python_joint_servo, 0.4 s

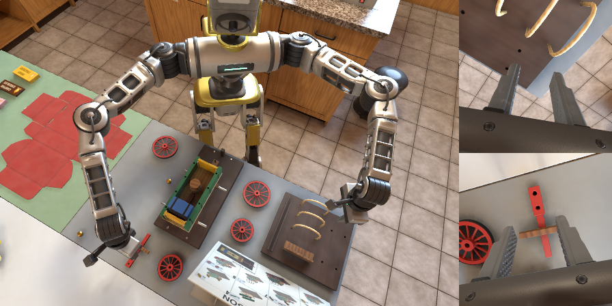R joints 94 46 -117 60 -83 63 51, 573 -412 75, 15 -10 -98, -60 -80 -1, 46. L joints 98 38 -108 65 -78 81 -76, 559 284 144, -1 0 -100, -98 20 1, 36. Torso joints 383. Base. Camera 725 -123 953, -47 9 -88, 14 99 2
right.servo_j([1.635, 0.799, -2.050, 1.048, -1.450, 1.099, 0.889])
right.gripper.move(0.046)
left.servo_j([1.708, 0.660, -1.890, 1.142, -1.370, 1.410, -1.325])
left.gripper.move(0.036)
torso.move(0.383)
base.move(0.000, 0.000, 0.000)

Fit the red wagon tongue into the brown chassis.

right.servo_j([1.560, 0.767, -2.048, 0.974, -1.461, 1.026, 0.867])
left.servo_j([1.708, 0.659, -1.890, 1.141, -1.370, 1.411, -1.325])
